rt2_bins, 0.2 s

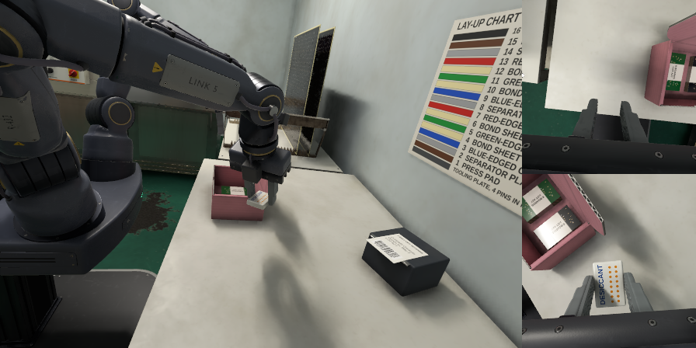R 483 -210 130, 22 31 -93, 82 -57 0, 39. L 407 229 153, 18 -17 -97, -1 -98 18, 30. Base. Camera 359 -726 392, 20 90 -37, 98 -16 14

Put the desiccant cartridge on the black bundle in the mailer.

0 102 140 128 128 127 94 171 128 128 128 128 128 128 186 128 128 128
